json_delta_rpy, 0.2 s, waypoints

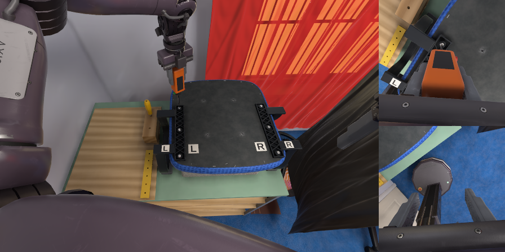R 320 -219 607, 1 0 -100, -17 -99 -1, 69. L 602 215 418, 0 0 -100, 75 -66 0, 42. Base. Head 17 55. Camera 122 20 846, 55 17 -82, 29 -96 0

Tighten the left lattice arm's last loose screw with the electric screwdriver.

{"right": {"position": {"x": 1.6, "y": 0.7, "z": -0.2}, "rotation": {"roll": -0.3, "pitch": 0.4, "yaw": 0.1}}, "left": {"position": {"x": -0.2, "y": 0.2, "z": -7.4}, "rotation": {"roll": -0.4, "pitch": 0.1, "yaw": -0.1}, "grip": 0.29}, "base": {"forward": 0.1, "left": -0.3, "turn_left": 0.0}, "head": {"pan": -0.2, "tilt": -0.3}}
